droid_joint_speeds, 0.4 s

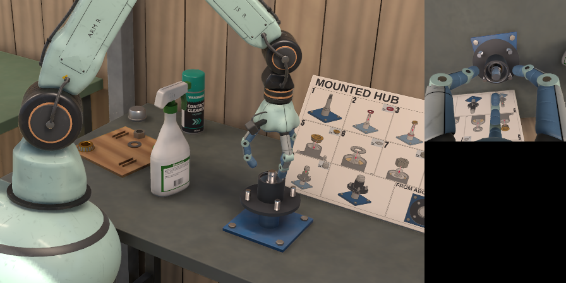R joints 47 19 111 8 45 -106, 294 -327 159, 0 0 -100, 59 80 0, 67, tips 0 -41 146, 37 22 146, -35 21 146. Torso joints 279. Base. Camera -923 -937 856, 76 48 -43, 54 -84 2

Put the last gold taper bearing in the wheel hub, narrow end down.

[-0.31, -0.11, -0.03, -0.02, 0.12, 0.15, 0.53, 0.000, 0.000, 0.000, -0.003, -0.002, 0.000, 0.000, 0.000, 0.000, 0.000, 0.000, 0.000, 0.000]
